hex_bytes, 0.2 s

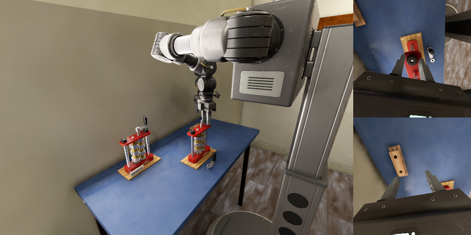R 161 392 1078, 0 100 -1, 76 0 -66, 68. L 148 357 831, 0 100 0, 39 0 -92, 36. Base. Camera 553, -2 37 93, 100 5 0

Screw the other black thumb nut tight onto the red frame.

8008008008008008006178008008008037FF282AD5800800800
